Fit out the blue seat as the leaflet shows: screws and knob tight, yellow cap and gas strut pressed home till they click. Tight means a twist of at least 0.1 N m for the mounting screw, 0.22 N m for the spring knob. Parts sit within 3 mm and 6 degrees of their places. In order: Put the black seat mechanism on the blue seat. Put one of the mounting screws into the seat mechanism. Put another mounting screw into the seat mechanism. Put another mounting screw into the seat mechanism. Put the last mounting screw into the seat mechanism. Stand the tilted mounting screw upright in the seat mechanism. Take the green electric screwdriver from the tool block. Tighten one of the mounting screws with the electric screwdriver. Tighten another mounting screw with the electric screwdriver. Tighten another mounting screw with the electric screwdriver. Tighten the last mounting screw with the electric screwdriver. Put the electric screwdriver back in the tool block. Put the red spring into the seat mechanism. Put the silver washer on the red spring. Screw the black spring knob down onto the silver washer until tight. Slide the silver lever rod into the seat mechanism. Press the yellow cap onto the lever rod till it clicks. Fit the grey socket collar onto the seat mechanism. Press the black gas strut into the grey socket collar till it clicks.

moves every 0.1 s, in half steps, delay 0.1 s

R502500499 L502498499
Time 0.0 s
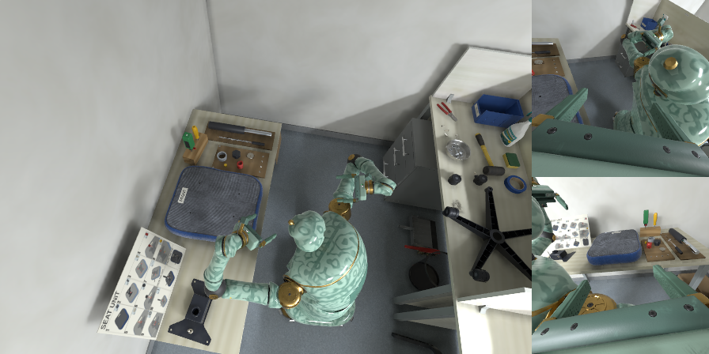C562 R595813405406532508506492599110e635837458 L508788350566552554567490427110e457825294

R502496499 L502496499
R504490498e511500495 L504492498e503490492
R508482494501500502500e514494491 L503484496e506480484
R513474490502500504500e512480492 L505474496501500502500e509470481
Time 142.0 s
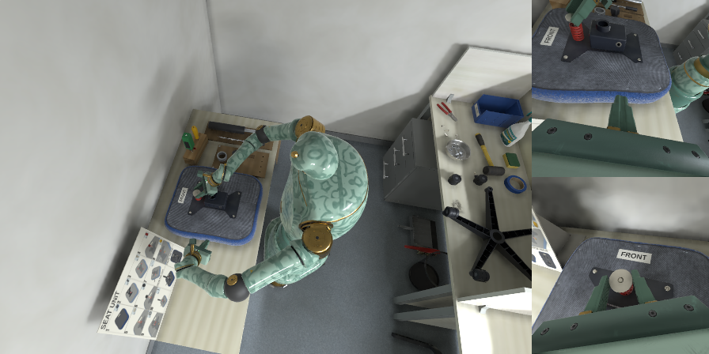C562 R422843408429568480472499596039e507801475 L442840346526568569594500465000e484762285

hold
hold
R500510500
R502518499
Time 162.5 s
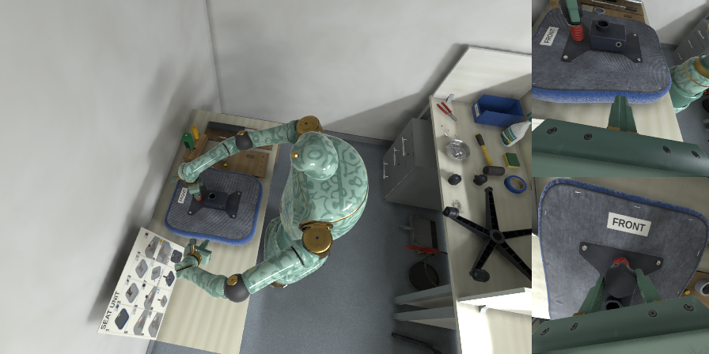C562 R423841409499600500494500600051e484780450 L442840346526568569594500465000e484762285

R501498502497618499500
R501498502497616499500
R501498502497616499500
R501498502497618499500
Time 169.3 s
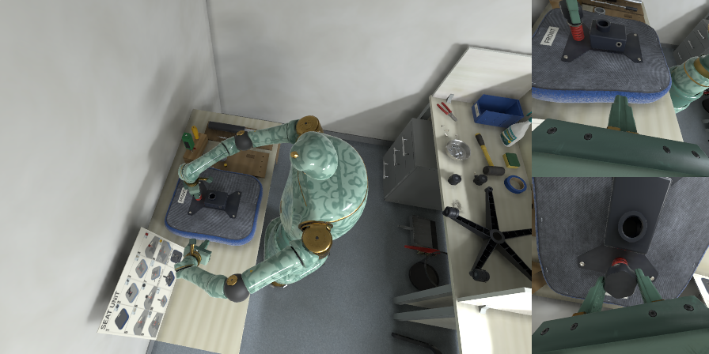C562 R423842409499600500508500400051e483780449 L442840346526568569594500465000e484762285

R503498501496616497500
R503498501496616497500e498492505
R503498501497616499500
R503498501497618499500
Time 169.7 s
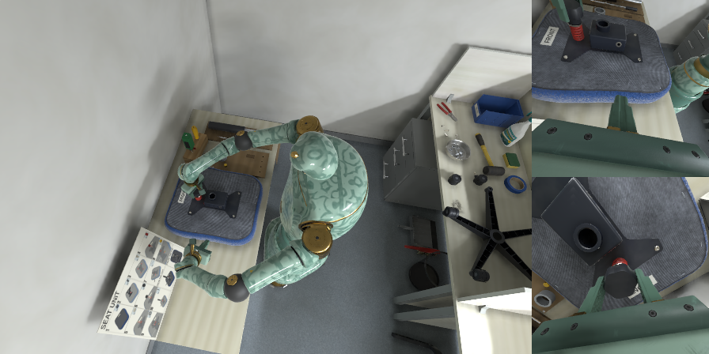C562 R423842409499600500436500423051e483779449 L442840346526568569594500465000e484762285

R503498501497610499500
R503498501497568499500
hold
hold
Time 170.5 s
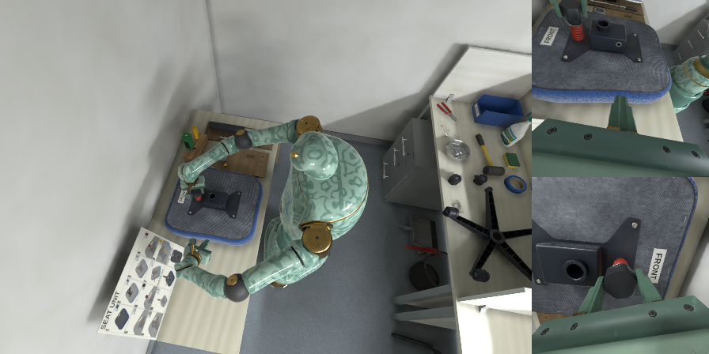C562 R423842409500600499404499473059e483779450 L442840346526568569594500465000e484762285

R500500500499382503500
R500500500501384502500
R502500499501384502500
R502500499501384502500
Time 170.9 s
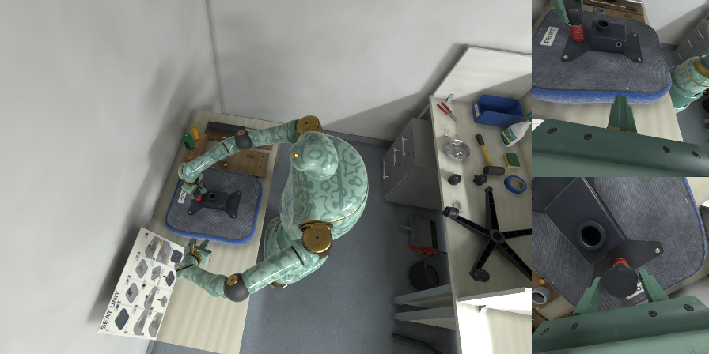C562 R423842409499600499460499408062e483780450 L442840346526568569594500465000e484762285

R501500502501382502500
R501498502501382502500e497494504
R500498500500382500500
R500498500501384502500
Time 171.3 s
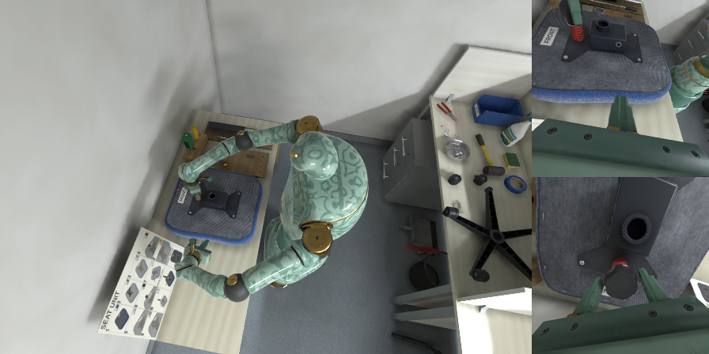C562 R423842409499600499546500411062e484780450 L442840346526568569594500465000e484762285

R502500499501384502500
R503500501501384502500
R502500499501384502500
R500500500501382502500
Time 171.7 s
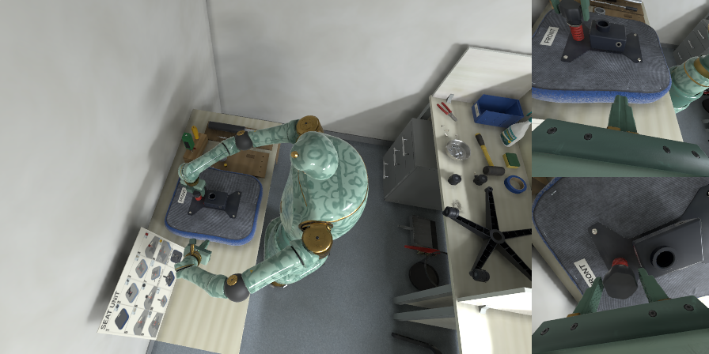C562 R423842409499600499598501479062e484780450 L442840346526568569594500465000e484762285

R500498500501382502500
R500498500501384502500
R500498500501382502500
R502500499501384502500
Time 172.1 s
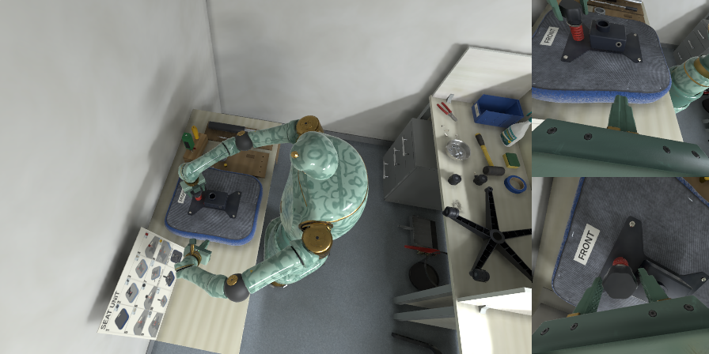C562 R423842409499600499570501572062e484781449 L442840346526568569594500465000e484762285

R502500499501384502500
R501500502501384502500
R501500502501384502500e497494504
R500498500501382502500
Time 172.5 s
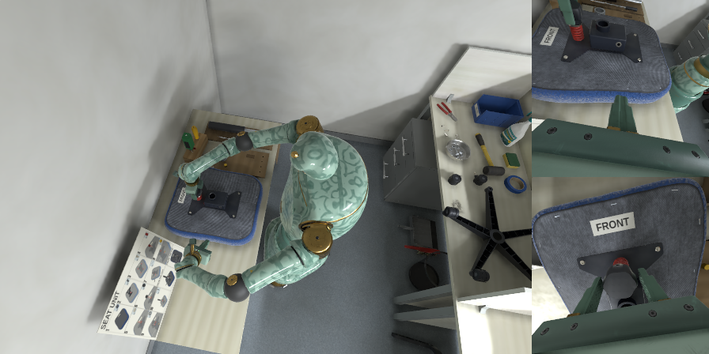C562 R423842409499600499500501600062e484781449 L442840346526568569594500465000e484762285

R500498500501390502500
R502500499500434500500
R502498499500484500485
R500498500500544500500
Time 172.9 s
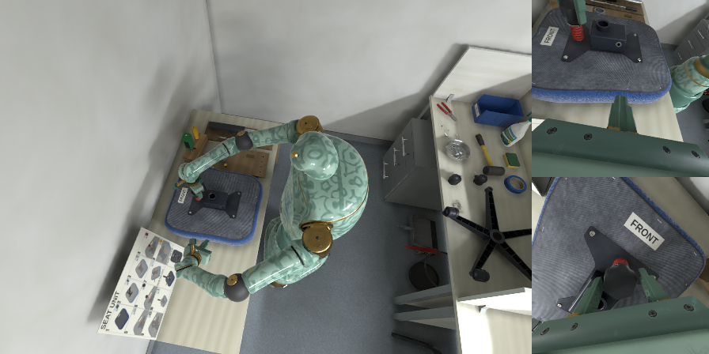C562 R423842409499600499433500574057e484781449 L442840346526568569594500465000e484762285

R501498502499590498500
R501498502499608498500
R501498502499610498500
R501498502499612498500
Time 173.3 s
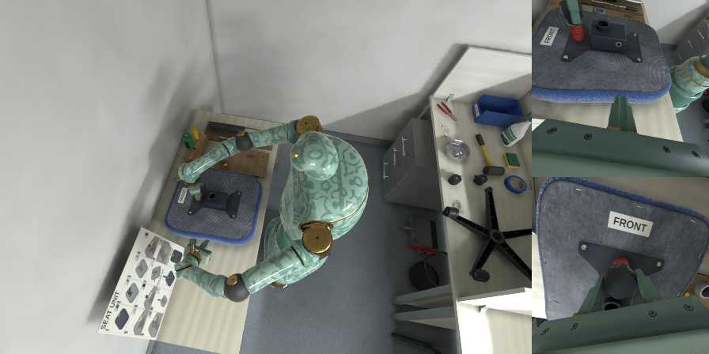C562 R423842409499600500480500598051e484781449 L442840346526568569594500465000e484762285

R501498502497614499500
R501498502497612499500
R501498502497612499500
R501498502497612499500e497494504
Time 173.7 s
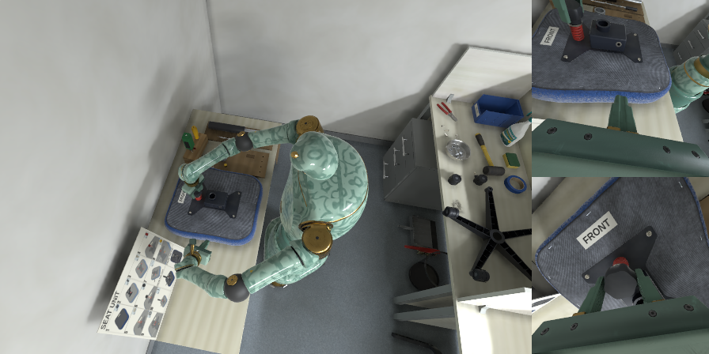C562 R423842409499600500560501580051e484781449 L442840346526568569594500465000e484762285

R502498504497612499500
R502498504497612499500
R502498504499612498500
R502498504499610498500
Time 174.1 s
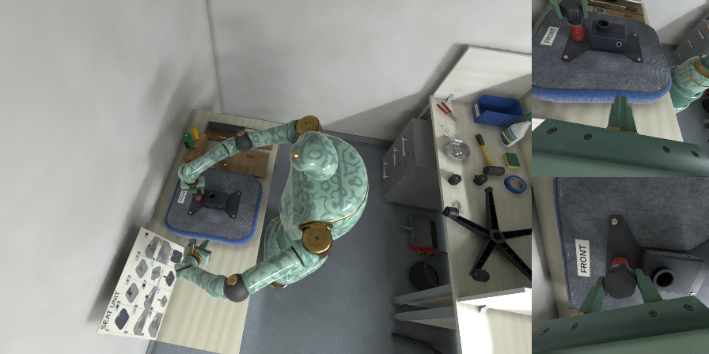C562 R423842409499600499600501498051e484780449 L442840346526568569594500465000e484762285

R502498504499612498500
R504498503499612498500
R504498503498612496500
R504498503498612496500
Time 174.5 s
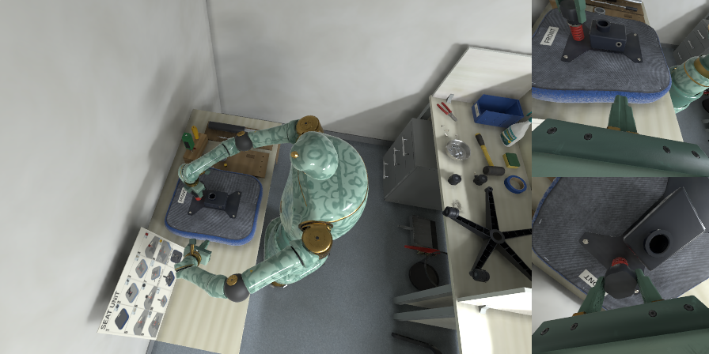C562 R422842409499600500572501431051e484780449 L442840346526568569594500465000e484762286

R504498503498612496500e497494504
R504498503498612496500
R505498502498610496500
R505498502499612498500
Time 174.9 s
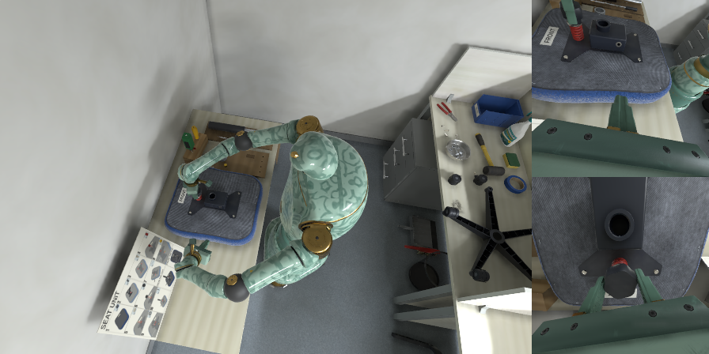C562 R422842409499600500496500400051e483779449 L442840346526568569594500465000e484762285

R505498502499604498500
R504498500499566498500
hold
hold
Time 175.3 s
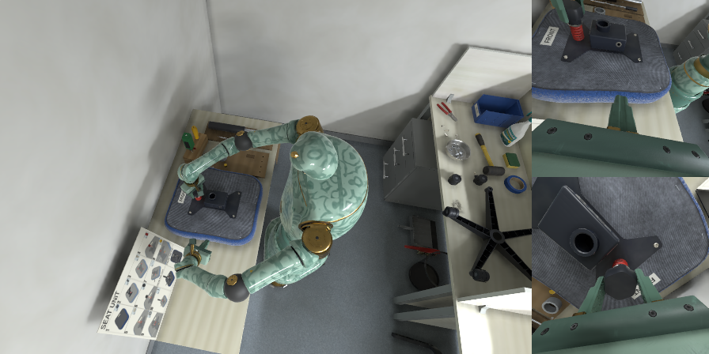C562 R423842409500600500434500425051e483779449 L442840346526568569594500465000e484762285

R502498504500502500500
R502498504500502500525
hold
hold
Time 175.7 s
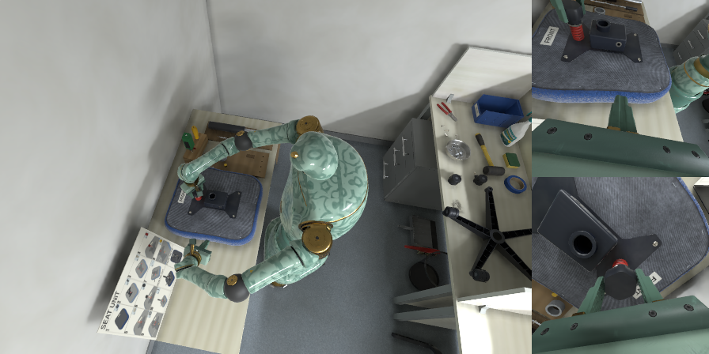C562 R423842409500600500432500426067e483779449 L442840346526568569594500465000e484762285

hold
hold
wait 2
R500500500500500500472
hold
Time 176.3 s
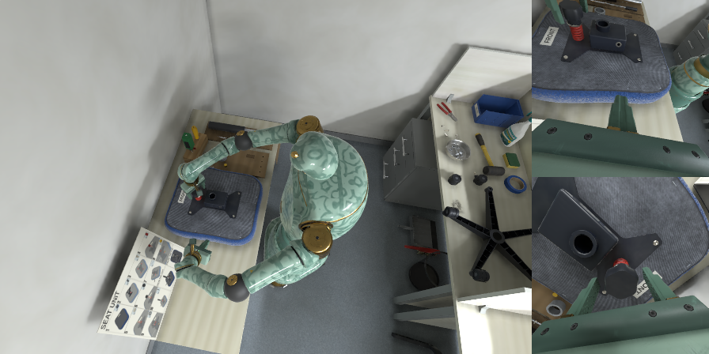C562 R423842409500600500432500427075e483779449 L442840346526568569594500465000e484762285

hold
R503498501
R503498501500524500500
R503500501500570500500
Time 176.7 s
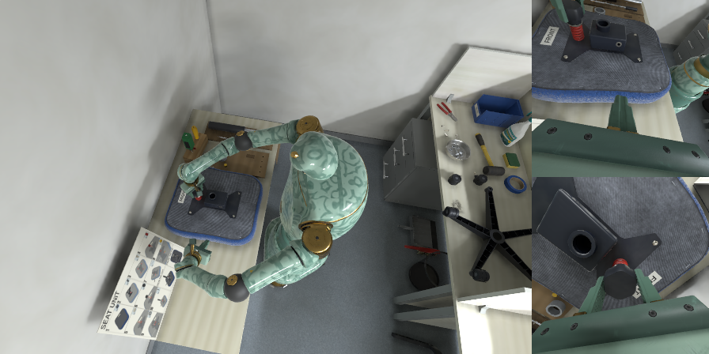C562 R423842409501600499430500428050e483779449 L442840346526568569594500465000e484762285

R504500503500576500506
R502500504500544500500
hold
hold
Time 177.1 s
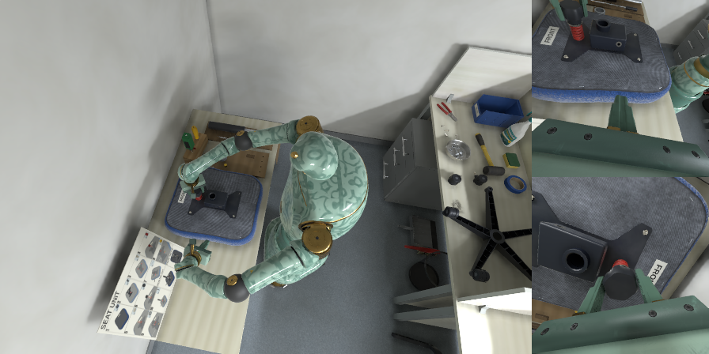C562 R423842409500600499409500459052e483780449 L442840346526568569594500465000e484762285

hold
hold
R502500504500504500524
hold
hold
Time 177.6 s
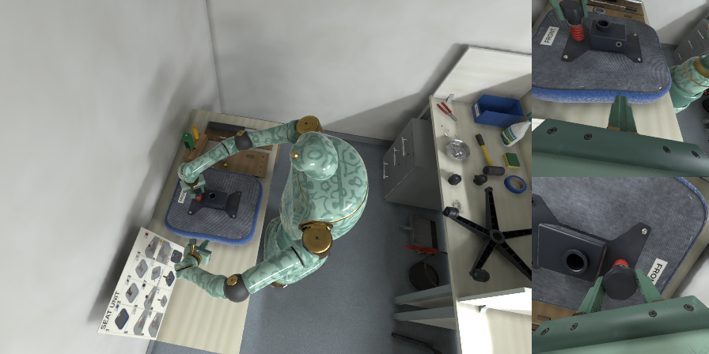C562 R423842409500600499409500460065e483780449 L442840346526568569594500465000e484762285

hold
R502480499
R500448500
R508432518501482502500e494470540
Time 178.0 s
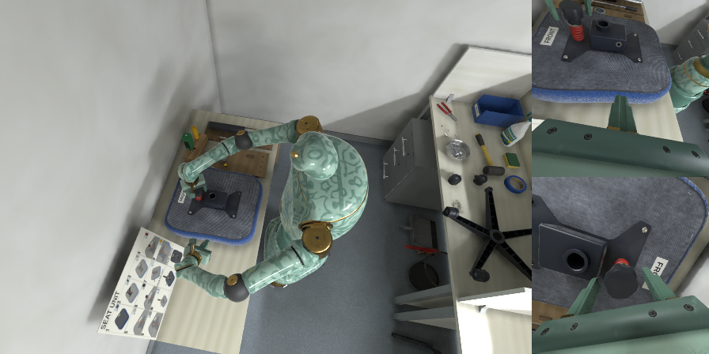C562 R423841409500600499408500461075e483779450 L442840346526568569594500465000e484762285

R524438546501450502500e504478571
R534460564500426500500e518496580
R535486565500414500500
R536506567500410500460
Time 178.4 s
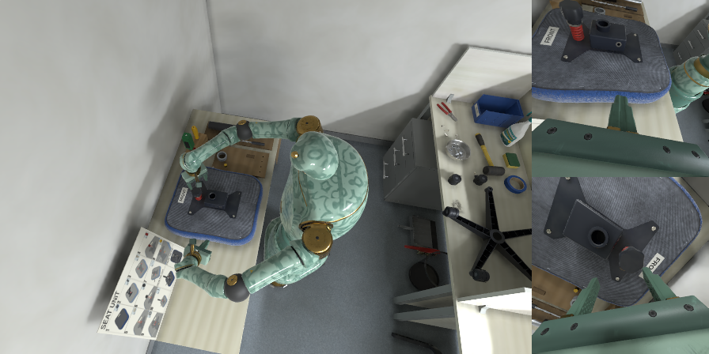C562 R427829418499600499425499434075e484776463 L442840346526568569594500465000e484762285

R540518572502408499460
R541522578502408499461
R543524582500406500500
R543524583500406500500
